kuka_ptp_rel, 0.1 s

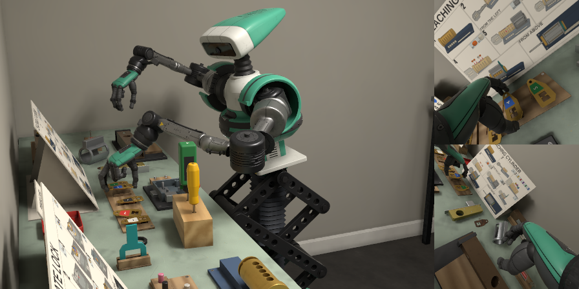R joints 120 94 -85 126 98 -74 10, 426 -305 192, 1 0 -100, 91 42 1, 36, tips 15 21 124, 24 72 125, 6 73 125, -10 40 66, -22 39 60. L joints 76 54 -68 119 45 -78 61, 536 155 39, 3 -1 -100, -100 2 -3, 69, tips 15 -5 125, 24 -89 125, 6 -89 125, -10 -40 61, -21 -40 55. Torso joints 203. Base. Camera 771 1692 577, -32 -91 -26, -94 34 -1

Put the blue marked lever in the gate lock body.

R: GRIP(35.9)
L: PTP_REL {A1 0.09, A2 1.97, A3 1.06, A4 1.26, A5 2.69, A6 1.95, A7 -3.67}
L: GRIP(54.7)
L: SET_ring({ring_x 0.1, ring_y 0.0, ring_z -2.6})
L: SET_little({little_x -0.5, little_y 0.2, little_z -1.5})
